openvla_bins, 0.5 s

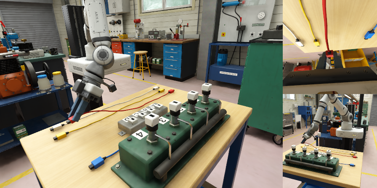R -224 75 552, -41 90 -12, 71 23 -67, 20. Base. Camera 357, -5 -93 -38

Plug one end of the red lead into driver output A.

164 80 128 178 145 81 0 128 128 128
